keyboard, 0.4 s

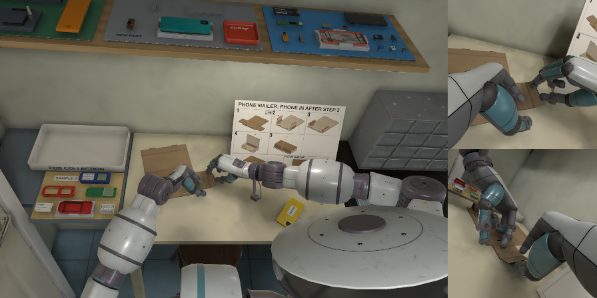R 87 1092 808, -42 88 24, -76 -48 43, 8, tips 22 38 153, 23 78 155, 9 54 93. L 34 1097 754, 71 70 6, 25 -17 -95, 20, tips 21 -30 153, 23 -86 154, 9 -54 93. Base. Camera 1122, 8 75 65, 99 -11 0

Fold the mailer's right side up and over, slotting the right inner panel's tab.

R> a4 r4 i1 j2 thumb 0 -1 0 L> index -1 -1 0
